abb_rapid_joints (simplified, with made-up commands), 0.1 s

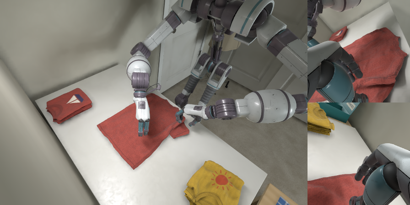R joints 65 17 -54 92 43 -59 4, 746 145 110, 12 13 -98, 62 77 18, 38, tips 21 29 153, 30 87 154, 6 87 154. L joints 56 76 -60 120 96 -37 -39, 528 254 102, 8 -14 -99, -39 91 -16, 39, tips 21 -29 153, 30 -87 155, 6 -88 154. Torso joints 509. Base. Camera 1062 527 841, -48 -49 -73, -75 66 5
T_ROB_R: MoveAbsJ [64.8,17.2,-54.5,92.3,42.9,-59.1,4.2], v10, fine, tool0;
T_ROB_R: g_MoveTo 37.9;
T_ROB_R: Set_thumb [21.2,28.8,153.0];
T_ROB_R: Set_index [30.1,86.9,154.3];
T_ROB_R: Set_middle [5.8,87.3,154.0];
T_ROB_L: MoveAbsJ [56.4,75.8,-60.3,120.3,95.6,-36.6,-39.2], v10, fine, tool0;
T_ROB_L: g_MoveTo 38.5;
T_ROB_L: Set_thumb [21.3,-28.5,153.3];
T_ROB_L: Set_index [29.9,-87.3,154.8];
T_ROB_L: Set_middle [5.7,-87.5,154.1];
Set_torso [509.2];
Set_base [0.0,0.0,0.0];

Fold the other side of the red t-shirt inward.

T_ROB_R: MoveAbsJ [68.6,13.1,-55.7,82.9,49.1,-57.9,-3.5], v400, fine, tool0;
T_ROB_R: Set_thumb [21.2,29.0,153.1];
T_ROB_R: Set_index [30.1,87.0,154.2];
T_ROB_R: Set_middle [5.8,87.4,154.0];
T_ROB_L: MoveAbsJ [57.7,73.2,-59.7,116.5,100.2,-43.3,-48.1], v200, fine, tool0;
T_ROB_L: g_MoveTo 38.9;
T_ROB_L: Set_thumb [21.3,-28.6,153.3];
T_ROB_L: Set_index [30.2,-87.6,154.0];
T_ROB_L: Set_middle [5.8,-87.6,154.0];
Set_base [-0.1,0.1,0.0];
